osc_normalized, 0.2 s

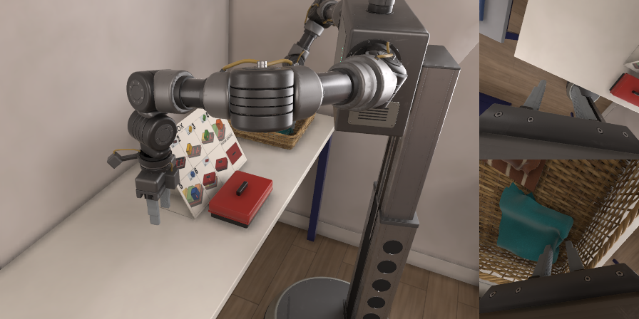R 262 -528 65, 0 0 -100, -92 -38 0, 27. L 511 480 360, 0 0 -100, -7 -100 0, 50. Base. Camera 236 1183 977, 12 -83 -54, -99 -16 2

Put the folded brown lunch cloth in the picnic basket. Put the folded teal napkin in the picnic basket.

[0.002, -0.002, 0.015, 0.000, 0.002, 0.436, 0.52, 0.000, 0.000, 0.000, 0.000, 0.000, 0.000, 0.10, 0.000, 0.000, 0.000]
